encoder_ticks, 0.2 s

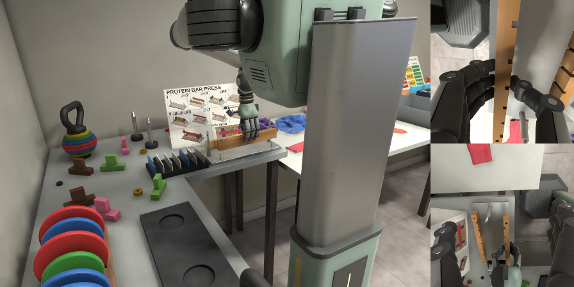R joints 125 54 -131 121 -70 11 -30, 454 -307 260, 1 0 -100, -100 -2 -1, 126, tips 0 -75 145, 23 74 147, 0 74 147, -23 74 147. L joints 87 -4 -113 82 -67 5 -4, 447 -81 96, -8 0 -100, 100 -1 -8, 12, tips 0 16 144, 23 -14 146, 0 -14 146, -23 -14 147. Torso joints 910. Base. Camera -518 506 548, 84 -38 -39, -43 -90 -4
3475,2668,559,3423,1247,2173,1705,126,0,-75,145,23,74,147,0,74,147,-23,74,147,3040,1997,765,2978,1284,2101,2006,12,0,16,144,23,-14,146,0,-14,146,-23,-14,147,910,0,0,2048

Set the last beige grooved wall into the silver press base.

3476,2669,559,3423,1247,2173,1705,126,0,-75,145,23,74,147,0,74,147,-23,74,147,3034,1998,762,2976,1290,2093,2004,0,0,-15,127,23,2,139,0,5,137,-23,4,139,911,0,0,2048
